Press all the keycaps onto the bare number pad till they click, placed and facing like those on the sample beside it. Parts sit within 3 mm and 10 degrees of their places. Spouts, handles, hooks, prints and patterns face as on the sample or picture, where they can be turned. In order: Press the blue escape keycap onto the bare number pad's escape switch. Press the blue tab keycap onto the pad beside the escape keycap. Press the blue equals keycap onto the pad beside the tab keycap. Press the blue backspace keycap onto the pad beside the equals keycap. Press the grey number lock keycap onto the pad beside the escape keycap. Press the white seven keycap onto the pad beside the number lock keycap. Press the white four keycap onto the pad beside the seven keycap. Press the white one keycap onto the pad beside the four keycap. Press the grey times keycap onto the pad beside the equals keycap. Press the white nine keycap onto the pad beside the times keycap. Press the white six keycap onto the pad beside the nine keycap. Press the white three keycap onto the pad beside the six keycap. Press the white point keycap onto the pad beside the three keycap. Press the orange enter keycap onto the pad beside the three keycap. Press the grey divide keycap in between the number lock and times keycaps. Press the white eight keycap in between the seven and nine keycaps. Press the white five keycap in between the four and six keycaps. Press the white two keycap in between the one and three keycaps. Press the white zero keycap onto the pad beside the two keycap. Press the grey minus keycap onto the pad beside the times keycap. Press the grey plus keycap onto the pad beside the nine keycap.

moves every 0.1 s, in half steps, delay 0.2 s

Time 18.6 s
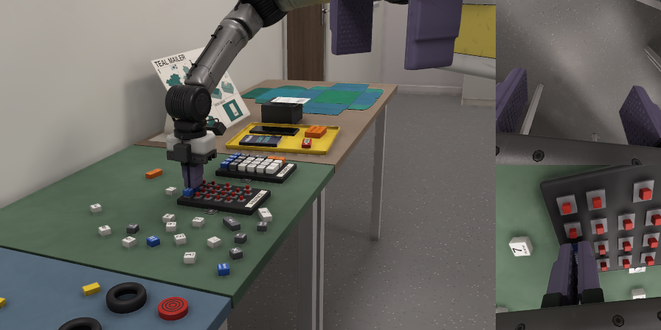C519 R465603514499600500592501461005e508509565 L527516361500600500462500592094e582481300

R493478487500502500500
R489474464500510500500
R485476432500516500500
R479482399500524500500e449508446
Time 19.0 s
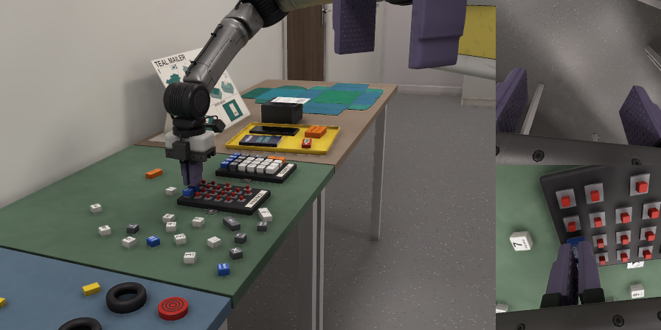C519 R465602514500600500592500461006e508508565 L528515360500600500462500592094e582482300

R474488381500528500500e436514425
R471496373500530500500e434520412
R471506373500532500500e437524402
R474514378500530500500e446524404
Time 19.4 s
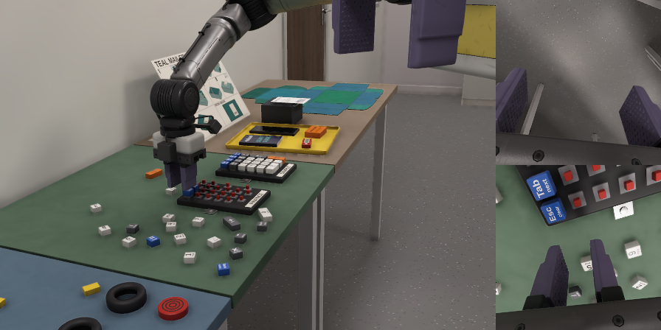C519 R460597495500600500584500446026e499510555 L528515360500600500462500592094e582481300

R477520389498528501500e456530404
R482526417498520501500e471528425
R489532447500512500500
R496536478500506500500
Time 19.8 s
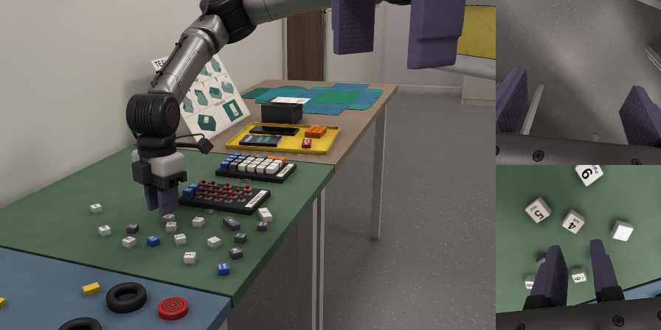C519 R455599470500600500571500429026e487515535 L528515360500600500462500592094e582482300

R498528494
R498518501
hold
hold
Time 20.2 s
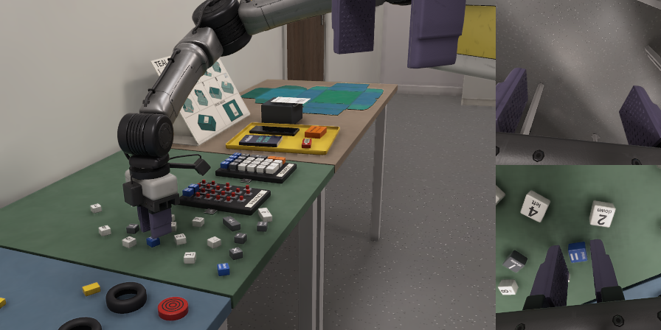C519 R453606463500600500566500425026e485520527 L528515360500600500462500592094e582481300

hold
R501508502500502500500
R501514502500504500486
R500514500
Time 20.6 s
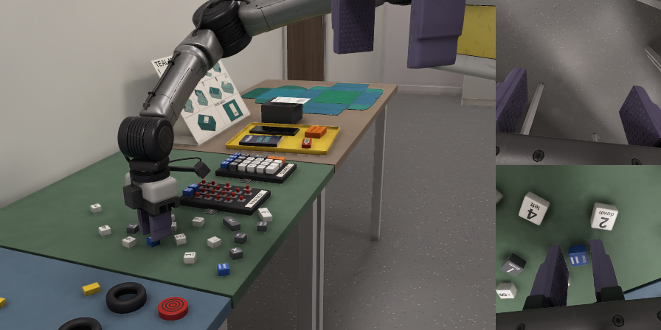C519 R453607463500600500566500425026e485520526 L528515360500600500462500592094e582481300

hold
hold
hold
hold
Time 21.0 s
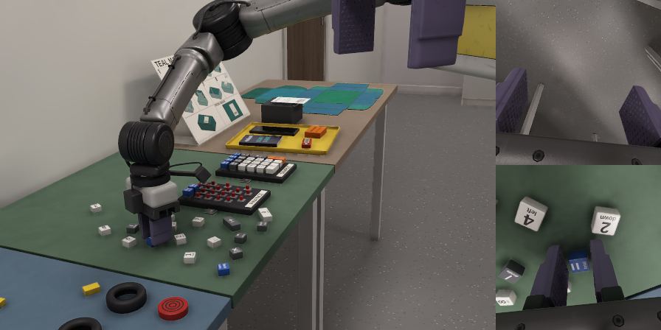C519 R453609463500600500565500424022e485522526 L528515360500600500462500592094e582482300

R500496500
R500482500500500500493
R500466503
R501450512500498500500
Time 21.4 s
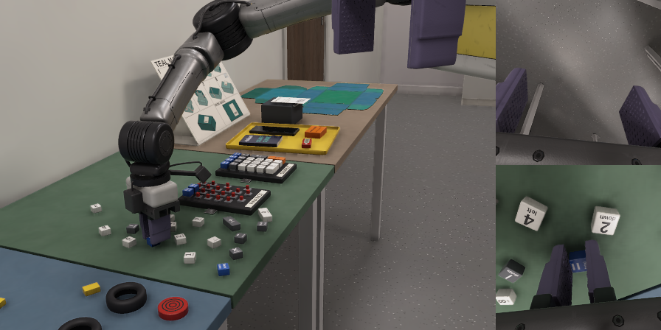C519 R453608463500600500565500424017e485521526 L528515360500600500462500592094e582482300

R507442527500494500500
R515454558500486500500e518464559
R522472592500480500500e533468580
R529490619500474500500e548470598
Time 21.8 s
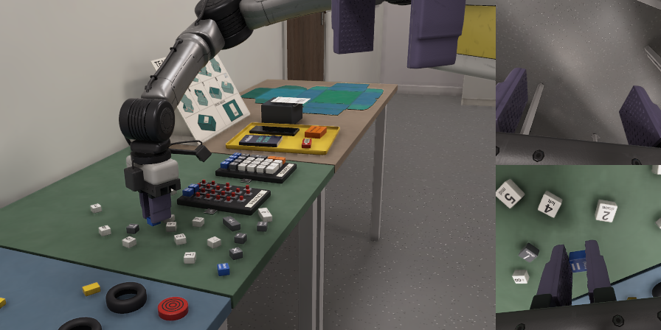C519 R454598466499600500568500426017e486517531 L528515360500600500462500592094e582482300

R533500632502472499500
R535504635502470499500
R534508633499470498500
R533512629499470498500
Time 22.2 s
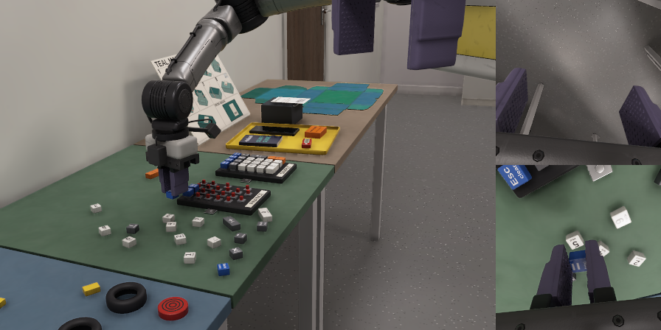C519 R460596491499600500580501440017e495510550 L528516360500600500462500592094e582482300

R531512618500474500500
R521510588501480502500
R512508555502488499500
R505504524502494499500
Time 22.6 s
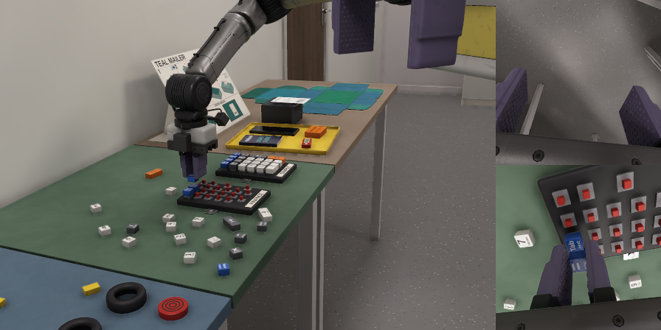C519 R467598516500600500590500457017e510507567 L528515360500600500462500592094e582482300

R500500507
hold
hold
R500510500
R500520500
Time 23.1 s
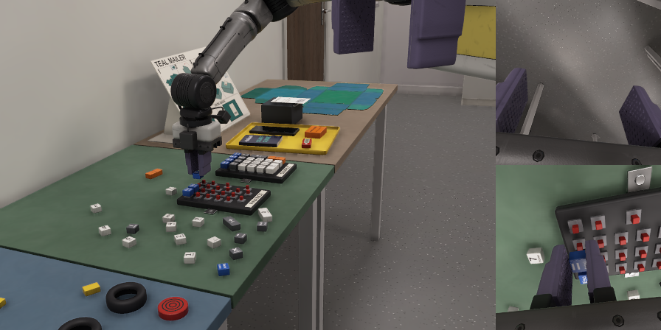C519 R468599522500600500592500461017e514506570 L528515360500600500462500592094e582482300

R502526499
R502522499
R504516499
R507514500
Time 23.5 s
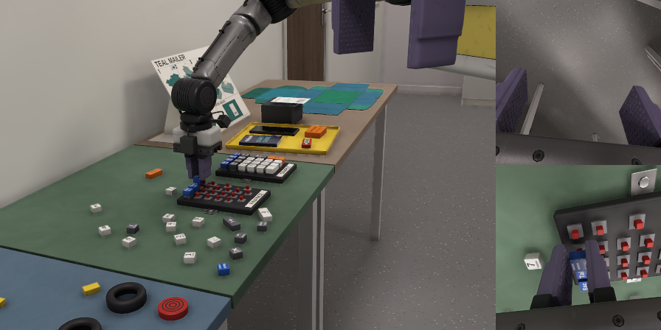C519 R468602521500600500592500461017e513507569 L528515360500600500462500592094e582482300

R509522499
R509530499
R510532497
hold
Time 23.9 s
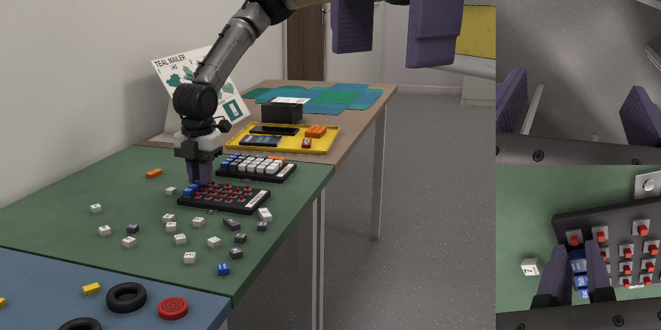C519 R468604521499600500592501461017e513508569 L528515360500600500462500592094e582481300

R512530499502500499500
hold
R509528499
R504516499e489498491
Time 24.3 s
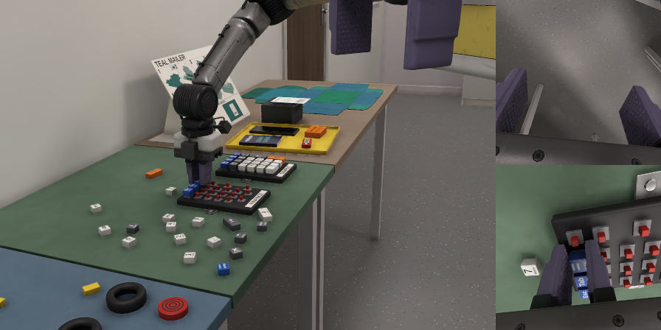C519 R468604521499600499592501461017e513508569 L527516361500600500462500592094e582482300

R501504502502500499510e495496496
R500502500502500499509
hold
hold
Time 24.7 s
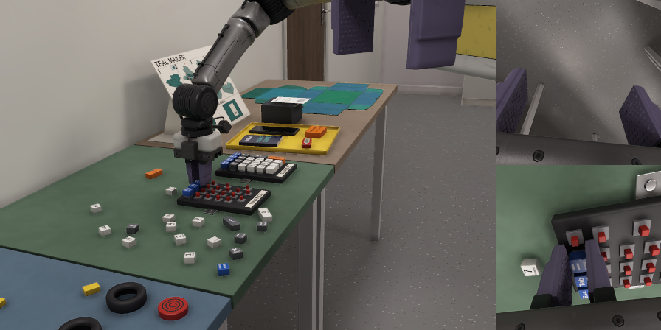C519 R468604521499600499592500461017e512507568 L528516360500600500462500592094e582482300

hold
hold
R502500499
R502490499
R502480499
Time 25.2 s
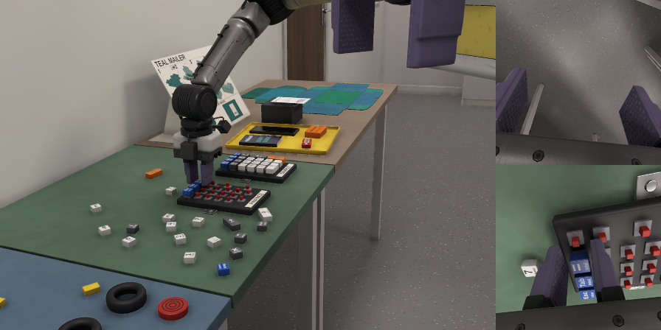C519 R468604522500600500592500461026e512507568 L528515360500600500462500592094e582481300

R500472493500502500500
R503472480500508500500
R510478446500518500500
R519486413500528500500
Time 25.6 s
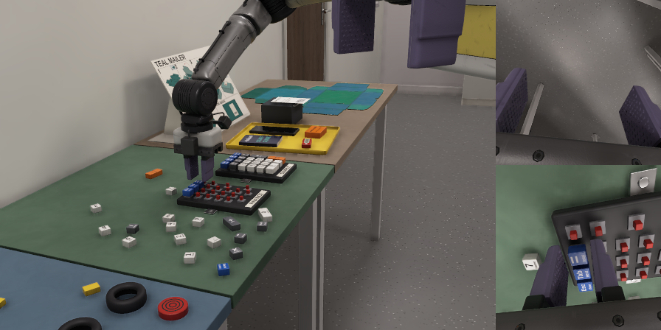C519 R468601521500600500592500461026e513506569 L528515360500600500462500592094e582481300

R523492385500538500500
R526494371500544500500e440518440
R528496364500546500500
R529498361500546500500
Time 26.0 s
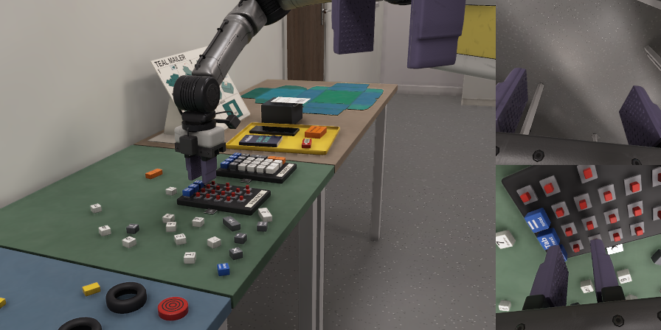C519 R471597505500600500583501444026e508508564 L528515360500600500462500592094e582481300

R530504363499546498500
R528508364499546498500e443536400
R528510364500548500500e447536392
R528510364498548501500e457540388
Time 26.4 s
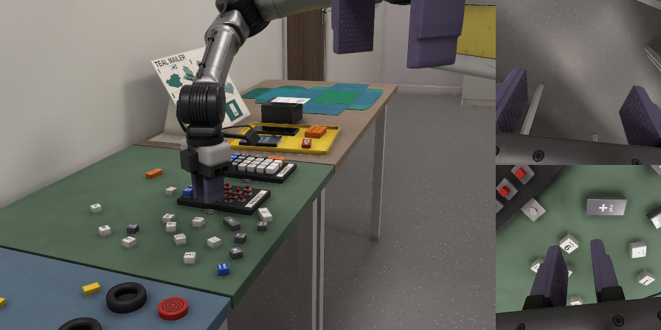C519 R477597477500600500561500421026e494514548 L528515360500600500462500592094e582481300

R527512370498544501500e468542390
R525516381500540500500e477540393
R519522410500530500500
R512526445500520500500
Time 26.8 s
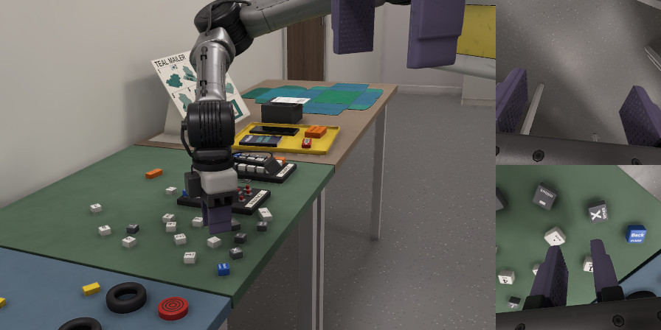C519 R482599452500600500535500406026e485523525 L528515360500600500462500592094e582481300

R505530477500510500500
R501528494
R500518500
hold
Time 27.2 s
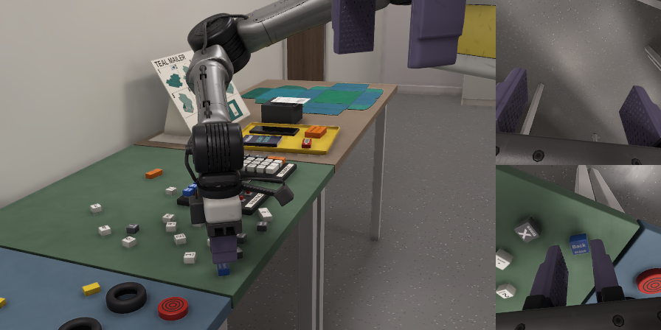C519 R485604435500600501516501401026e484529511 L528515360500600500462500592094e582481300

hold
hold
hold
R498508501500498500500
R498516501500496500485
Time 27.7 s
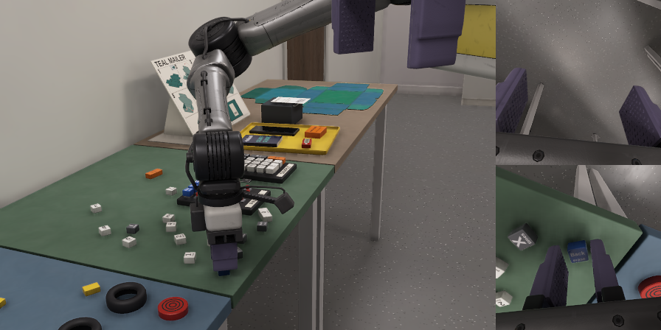C519 R485607435500600500516500401026e484530511 L528515360500600500462500592094e582481300

R500514500
hold
hold
hold
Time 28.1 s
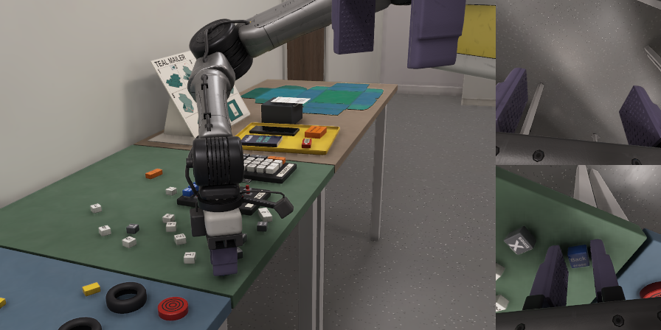C519 R485609435500600501518501402026e484531511 L528515360500600500462500592094e582481300

R500500500
R500498500
R500484500
R498468501500498500493
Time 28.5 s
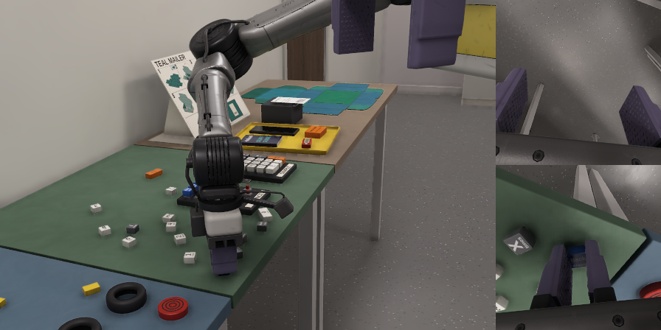C519 R485609435500600500518500402017e484531510 L528515360500600500462500592094e582481300

R495450511498490501500
R494444529500478500500e492458533
R489456564500450500500e497450561
R483474596500424500500e509452585
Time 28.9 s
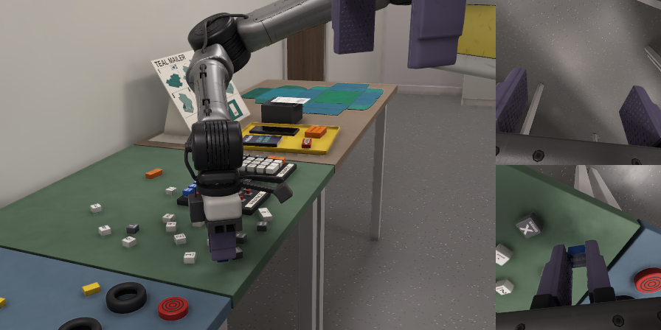C519 R485603436499600500520500402017e484528513 L528515360500600500462500592094e582481300

R480488620502404499500e521452605
R477492630502394499500e531454605
R477496630502392499500e537450604
R476498628500394500500e543448597
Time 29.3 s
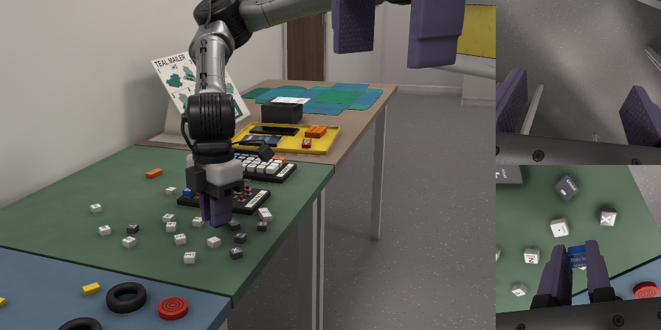C519 R481596457500600500571500429017e485518529 L528515360500600500462500592094e582481300

R478502627500396500500e547458587
R478506624500398500500e552468579
R479506618501400502500
R478506617501400502500
